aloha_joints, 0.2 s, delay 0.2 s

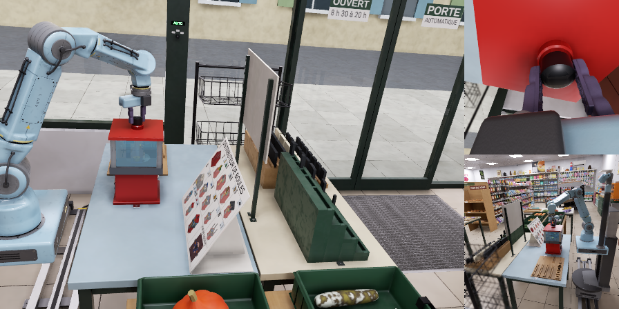R joints -9 17 29 99 -31 78 80, 447 243 1107, 0 0 -100, -88 -48 0, 35. Torso joints 504. Base. Camera 422 -1161 1625, 23 88 -42, 97 -22 9
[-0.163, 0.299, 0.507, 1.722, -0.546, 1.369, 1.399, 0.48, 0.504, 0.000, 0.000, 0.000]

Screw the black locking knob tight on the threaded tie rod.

[-0.239, 0.274, 0.364, 1.738, -0.495, 1.357, 2.113, 0.01, 0.504, 0.000, 0.000, 0.000]
